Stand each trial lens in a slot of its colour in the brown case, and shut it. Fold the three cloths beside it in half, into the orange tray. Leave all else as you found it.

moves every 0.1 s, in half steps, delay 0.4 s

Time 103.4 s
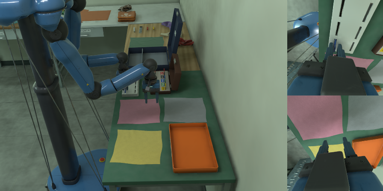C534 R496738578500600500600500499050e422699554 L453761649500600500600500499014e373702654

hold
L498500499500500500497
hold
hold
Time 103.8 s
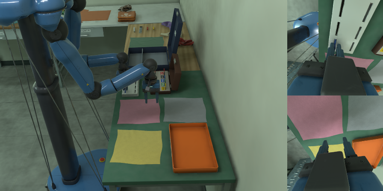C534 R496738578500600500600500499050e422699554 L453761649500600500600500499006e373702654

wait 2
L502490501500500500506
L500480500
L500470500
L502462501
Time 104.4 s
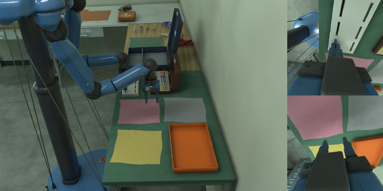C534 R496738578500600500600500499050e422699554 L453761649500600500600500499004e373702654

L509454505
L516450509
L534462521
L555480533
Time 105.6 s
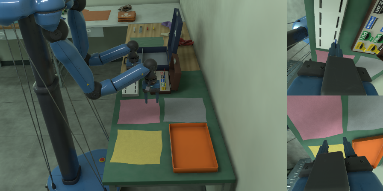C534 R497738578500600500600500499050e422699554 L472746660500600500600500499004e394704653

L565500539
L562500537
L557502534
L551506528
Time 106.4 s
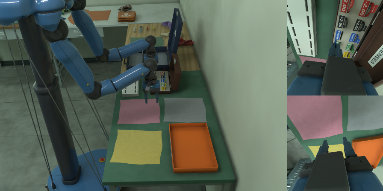C534 R496738578500600500600500499050e422699554 L500747677500600500600500499004e423700659

L498510499
hold
L500500500
hold
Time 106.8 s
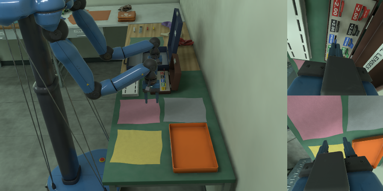C534 R496738578500600500600500499050e422699554 L505752680500600500600500499004e427698661

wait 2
L500500500
L500506500
L500508500
L500510500
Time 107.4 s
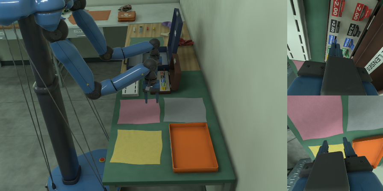C534 R496738578500600500600500499050e422699554 L505753680500600500600500499004e427698661

L500510500
L500510500
L500510500
L500510500
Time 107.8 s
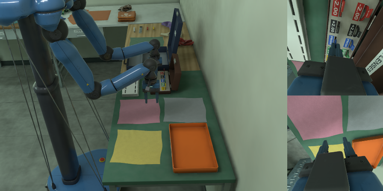C534 R496738578500600500600500499050e422699554 L505754680500600500600500499004e427698661

L500510500
L498510499
L498510499
L500508500
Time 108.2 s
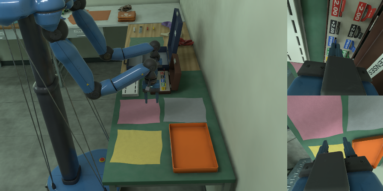C534 R496738578500600500600500499050e422699554 L505757680500600500600500499004e427698661

L500506500
L500504500
hold
hold
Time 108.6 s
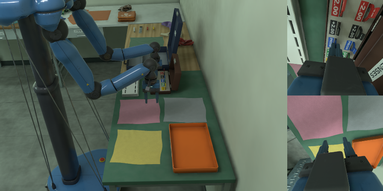C534 R496738578500600500600500499050e422699554 L505760680500600500600500499004e427698661

L500500500
hold
hold
L500500500500500500516
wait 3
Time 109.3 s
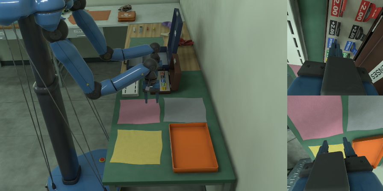C534 R496738578500600500600500499050e422699554 L505760680500600500600500499004e427698661

hold
hold
hold
hold
L498490499500500500536
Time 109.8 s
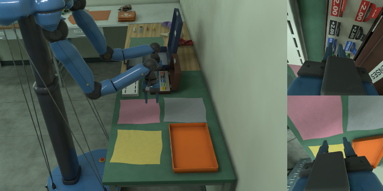C534 R496738578500600500600500499050e422699554 L505761680500600500600500499020e427698661

L498482499
L500474500
L500466500
L500456500
L504448500
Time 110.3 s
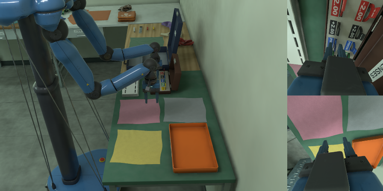C534 R496738578500600500600500499050e422699554 L505759680500600500600500499020e427698661

L513442501
L521440500
L530442500
L537444500
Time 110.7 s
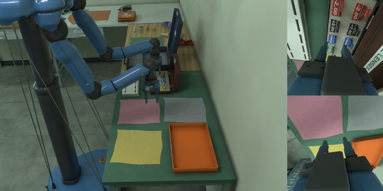C534 R496738578500600500600500499050e422699554 L505751680500600500600500499054e427698661

L539448499
L544450499
L548456499
L553462500
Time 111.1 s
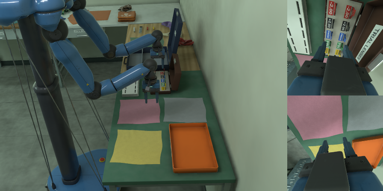C534 R496738578500600500600500499050e422699554 L510738680500600500600500499056e433696662

L560474499
L564486499
L564494499
L562500500
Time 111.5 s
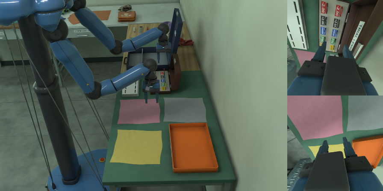C534 R496738578500600500600500499050e422699554 L521727680500600500600500499056e444690663

L548516499
L533532498
L516538500
L504534500
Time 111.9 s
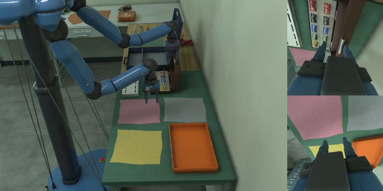C534 R496738578500600500600500499050e422699554 L535725680499600500600501499056e456680665

L500528500
L498520499
L498510499
hold
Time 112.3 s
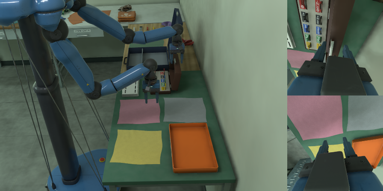C534 R496738578500600500600500499050e422699554 L541732680499600500600501499056e463673665

hold
hold
hold
L497498501
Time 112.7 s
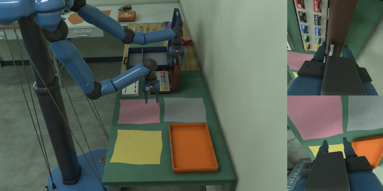C534 R496738578500600500600500499050e422699554 L541735680500600500600500499056e463673665

L493496501
L488492500
L486490501
L481492501
L479494500
L477494501
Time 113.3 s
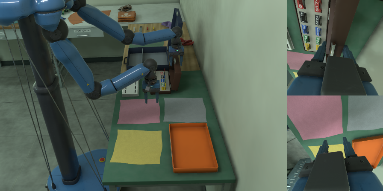C534 R496738578500600500600500499050e422699554 L540735680500600500600500499056e462674665

L472494501
L469496501
L468496500
L465498501
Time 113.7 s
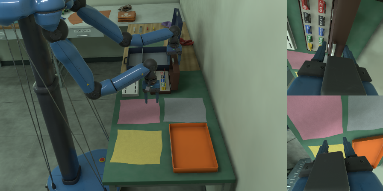C534 R496738578500600501600500499050e422699554 L536733680500600500600500499056e458678665

L465502501
L465504501
L463504500
L466506499500500496500
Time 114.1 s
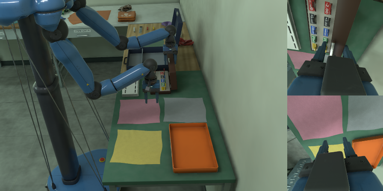C534 R496738578500600501600500499050e422699554 L530732680501600500600499499056e452683664

L468508500499500490500
L468512500500500488500
L468512500500500488500
L469514501500500488500
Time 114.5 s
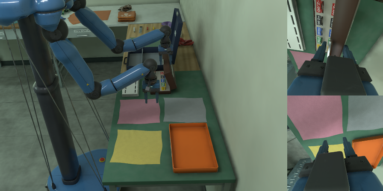C534 R496738578500600501600500499050e422699554 L522732680501600500600499499056e446688664

L472516501500500488500
L475516500501500487500
L479516500500500484500
L484514500499500486500
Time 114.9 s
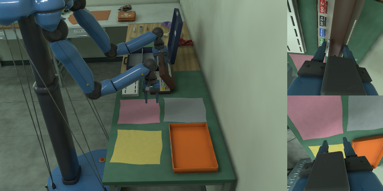C534 R496738578500600501600500499050e422699554 L515735680511599500599489499056e435695662

L486512501500500488500
hold
L498502499501500498500
hold
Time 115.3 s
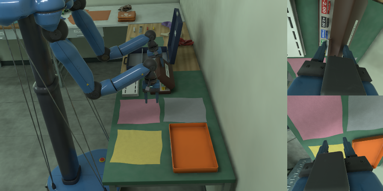C534 R496738578500600501600500500050e422699554 L510738680522598500598478499056e423700660

hold
L496508500499500493500
L488514500500500484500
L481518501499500481500
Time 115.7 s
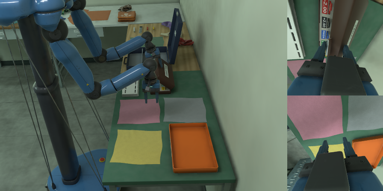C534 R496738578500600501600500499050e422699554 L508739680526596500596474499056e418701659

L481520501500500479500
L481524501499500477500
L481526501500500475500
L482528499500500475500
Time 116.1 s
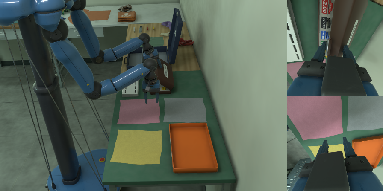C534 R496738578500600501600500500050e422699554 L507741680534594500594466499057e413702658

L484526500498500474500
L487526499500500475500
L488524500501500478500
L491522500499500481500
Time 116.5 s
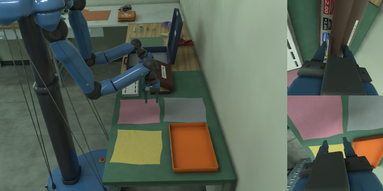C534 R496738578500600501600500499050e422699554 L502746680551586500586449499057e399704654

L491520500500500484500
L493518501500500484500
L495516502501500487500
L496512500500500488500
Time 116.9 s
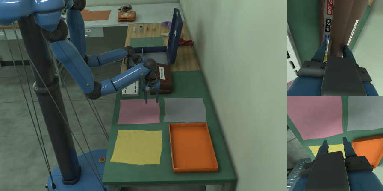C534 R496738578500600501600500499050e422699554 L499752680566575500575434499057e388704650

L497510501500500491500
L497506501500500496500
hold
L500500500
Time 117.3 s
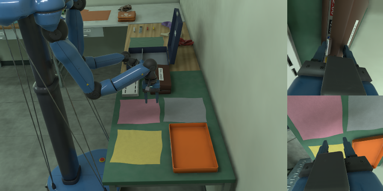C534 R496738578500600501600500499050e422699554 L498755680575566499566425499056e383703647

hold
hold
L500502500499500497500
L500506500500500496500
L497508501501500494500
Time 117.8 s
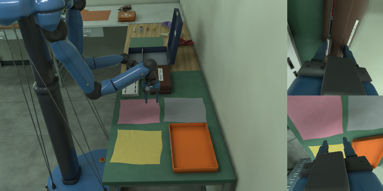C534 R496738578500600500600500499050e422699554 L498756680577564499564423499056e382703646

L497508501499500493500
L498508499499500493500
L498508499501500494500
L500508500500500496500
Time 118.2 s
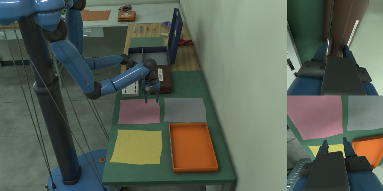C534 R496738578500600500600500499050e422699554 L498757680578562499562422499056e382703646

L500508500499500497500
L498510499
L498512499
L502500501500500500500
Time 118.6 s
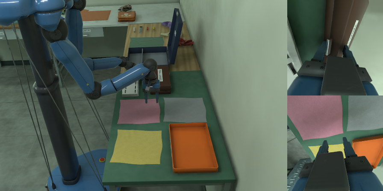C534 R496738578500600500600500499050e422699554 L497759680582558500558418499056e381703646

L500500500499500502500
hold
hold
hold
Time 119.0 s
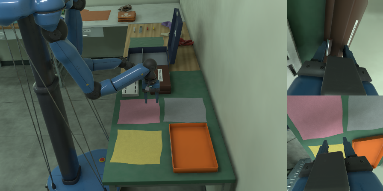C534 R496738578500600501600500499050e422699554 L497759680583556500556417499057e381703646

hold
L498502499501500503500
L494500499
L491498495
L488496493
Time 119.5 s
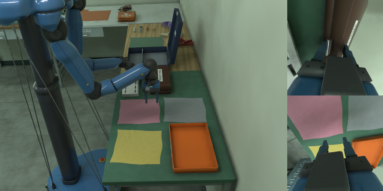C534 R496738578500600501600500499050e422699554 L497759681583556499556417500056e381703645

L486492492
L484488489502500505500
L482488483499500513500
L483490477499502522500
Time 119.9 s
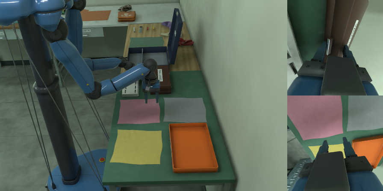C534 R496738578500600500600500499050e422699554 L496759680582557500557418500056e380703645

L485490473500502532500
L485488473501500535500
L484488475501498535500
L483488477501500535500
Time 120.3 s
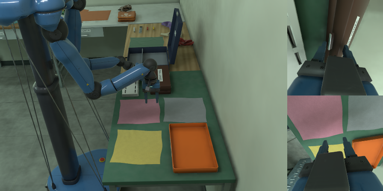C534 R496738578500600500600500499050e422699554 L493757677579561500561421500056e376702644

L481486476499500534500
L480484475499500534500
L480484475500500537500
L481484476500500537500
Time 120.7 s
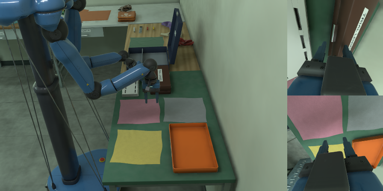C534 R496738578500600500600500499050e422699554 L489755671561579500579439499056e377702647

L481484476499502534500
L481484476499502534500
L481484476499500531500
L484486480499500527500
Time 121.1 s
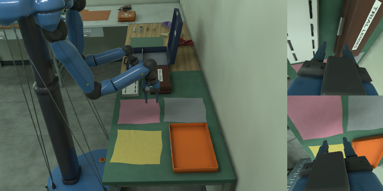C534 R496738578500600500600500499050e422699554 L485751666538592500592462500056e384704651

L485488485499502522500
L491492488500502516500
L493494492500500512500
hold
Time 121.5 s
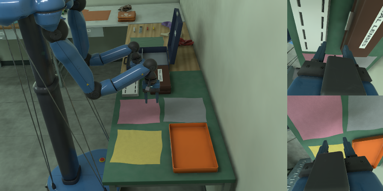C534 R496738578500600500600500499050e422699554 L480748661514599500599486500056e394704653

hold
hold
B501496500
B505486500
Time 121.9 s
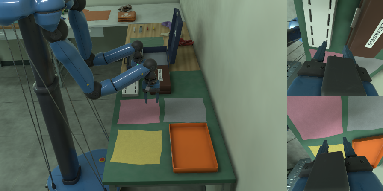C534 R496738578500600500600500499050e422699554 L478746658501600501600499499056e400704653

B511471500
B515459500
B517452501
B518450501
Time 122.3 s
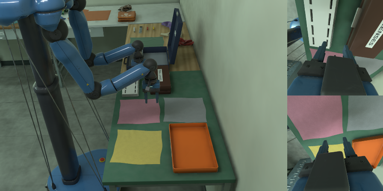C534 R496738578500600500600500499050e423699554 L478746658500600500600500499056e400704653

B517453500
B514463500
B509476500
B504490500
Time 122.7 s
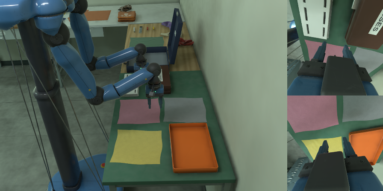C534 R502738561500600500600500500050e428699537 L484746642500600500600500499056e406704636

hold
hold
hold
hold
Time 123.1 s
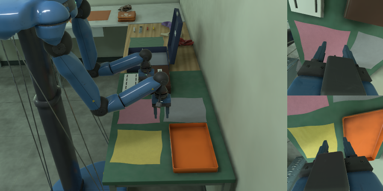C534 R509738543500600501600500500050e434699520 L490745623500600501600500499056e412704619

hold
hold
hold
hold
